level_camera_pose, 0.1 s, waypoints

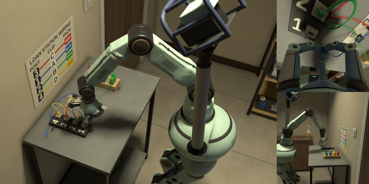R -162 1380 1195, 6 99 13, 37 -14 92, 14, tips 0 -15 131, 14 6 132, -14 6 132. Base. Camera 1435, 4 70 71, 100 -5 0
R459845549506599513537486592014t500500500i500500500m500500500 B500500500

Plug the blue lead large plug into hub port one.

R458845549506599513537486592000i496499498m504499498
